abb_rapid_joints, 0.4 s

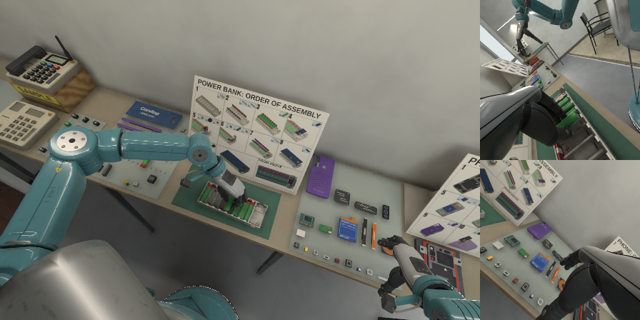R joints 8 59 36 130 67 -99 19, 400 -430 1007, 0 0 -100, 100 0 0, 96, tips 15 -12 123, 21 106 124, 4 106 125. L joints 99 24 -100 90 116 -49 -39, 469 -8 899, -8 -2 -100, 7 100 -3, 14, tips 15 -32 125, 21 -60 126, 4 -61 125. Torso joints 253. Base. Camera 202 -95 1620, 50 13 -86, 33 -94 5
T_ROB_R: MoveAbsJ [8.0,59.3,36.3,129.7,67.4,-99.5,18.8], vmax, fine, tool0;
T_ROB_R: g_MoveTo 96.0;
T_ROB_R: Set_thumb [15.0,-12.0,123.1];
T_ROB_R: Set_index [21.2,105.6,124.2];
T_ROB_R: Set_middle [4.1,106.3,125.3];
T_ROB_L: MoveAbsJ [99.0,24.1,-100.2,89.9,116.4,-49.1,-38.8], vmax, fine, tool0;
T_ROB_L: g_MoveTo 13.7;
T_ROB_L: Set_thumb [15.0,-31.9,124.6];
T_ROB_L: Set_index [20.9,-60.2,126.0];
T_ROB_L: Set_middle [4.5,-61.1,125.4];
Set_torso [252.6];
Set_base [0.0,0.0,0.0];

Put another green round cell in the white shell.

T_ROB_R: MoveAbsJ [7.9,59.2,36.2,129.7,67.4,-99.4,18.7], vmax, fine, tool0;
T_ROB_L: MoveAbsJ [91.3,31.3,-95.1,94.5,117.8,-41.4,-48.2], vmax, fine, tool0;
T_ROB_L: g_MoveTo 0.2;
T_ROB_L: Set_thumb [16.3,-42.9,121.7];
T_ROB_L: Set_index [20.5,-52.5,123.6];
T_ROB_L: Set_middle [4.5,-57.9,124.3];
Set_base [0.0,0.2,0.0];
